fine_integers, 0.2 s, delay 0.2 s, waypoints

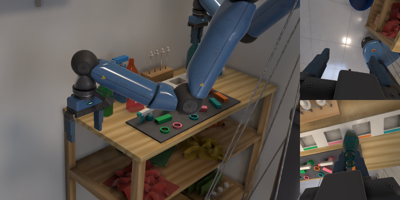R 611 -340 239, 0 1 -100, -4 -100 -1, 24. L 361 526 183, 0 0 -100, 0 -100 0, 94. Base. Camera -467 1176 828, 59 -67 -45, -72 -69 7
61100,-33989,23851,-31348,686,-5,2372,36145,52643,18336,-31408,-1,-13,9400,0,0,0

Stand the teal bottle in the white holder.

61043,-33904,23807,-31341,742,-117,2026,36118,52616,18406,-31403,-1,-16,9400,1198,-1429,-1
